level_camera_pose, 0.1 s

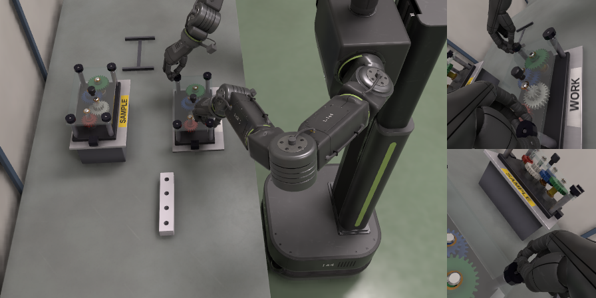R -136 1078 1087, 1 100 0, -94 0 -33, 0, tips 20 58 92, 21 61 105, 3 50 104, -8 34 53, -18 33 48. L -36 1078 900, 1 100 0, 74 -1 -68, 16, tips 15 -24 104, 20 -53 105, 4 -52 105, -8 -34 52, -17 -33 47. Base. Camera 1173, 0 80 60, 100 0 0
R466770522501600500406500467000t500500500i500500500m500500500r500500500l500500500 L491769475501600500574499432016t500500500i500500500m500500500r500500500l500500500 B500500500

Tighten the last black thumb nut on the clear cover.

R467770522500600499401500484000t497505496i497476492m502484491r500500498l501501498 L491769475501600500560499420002t502464481i497519492m500518490r500500499l500500499
